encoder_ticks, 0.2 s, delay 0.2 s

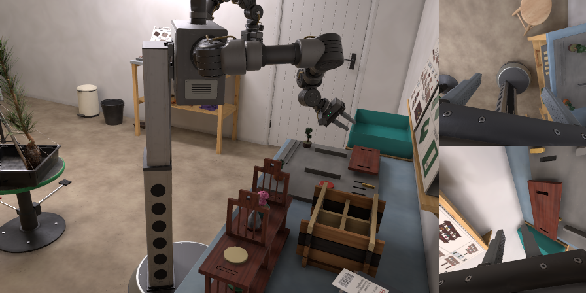R joints 98 8 -125 100 -71 -56 124, 662 -150 241, 85 -15 -51, -43 36 -83, 30. L joints 149 55 -124 136 -80 34 -166, 358 362 424, 0 0 -100, 50 -87 0, 110. Torso joints 883. Base. Camera -113 -1433 732, 17 90 -40, 99 -17 4
3160,2144,630,3187,1236,1411,3462,30,3744,2676,641,3595,1138,2433,159,110,883,0,0,2048

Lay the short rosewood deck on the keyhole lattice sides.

3160,2150,628,3191,1243,1409,3456,30,3741,2670,643,3593,1141,2434,163,110,883,0,0,2125
